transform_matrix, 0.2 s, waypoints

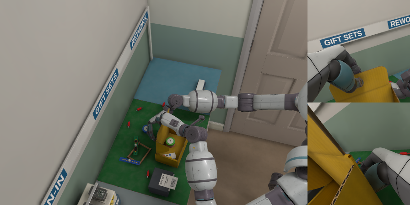R 857 122 75, -35 75 -57, 91 42 0, 4, tips 21 46 153, 30 70 155, 6 71 154. L 806 118 276, 50 -30 -81, -86 -8 -50, 0, tips 22 -49 152, 29 -68 154, 6 -67 154. Camera 378 974 1686, 30 -53 -79, -90 -43 -5
right matrix: -0.239 0.906 -0.349 0.857 0.514 0.423 0.746 0.122 0.823 -0.001 -0.567 0.075; gripper: 0.004; thumb: 0.021 0.046 0.153; index: 0.030 0.070 0.155; middle: 0.006 0.071 0.154
left matrix: -0.082 -0.860 0.504 0.806 -0.951 -0.083 -0.298 0.118 0.298 -0.504 -0.811 0.276; gripper: 0.000; thumb: 0.022 -0.049 0.152; index: 0.029 -0.068 0.154; middle: 0.006 -0.067 0.154

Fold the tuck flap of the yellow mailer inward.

right matrix: -0.240 0.906 -0.349 0.855 0.515 0.423 0.746 0.122 0.823 0.000 -0.568 0.076; thumb: 0.022 0.046 0.153; middle: 0.006 0.071 0.155
left matrix: -0.127 -0.769 0.627 0.799 -0.957 -0.072 -0.282 0.118 0.262 -0.635 -0.726 0.276; thumb: 0.025 -0.071 0.144; index: 0.029 -0.053 0.148; middle: 0.007 -0.062 0.151
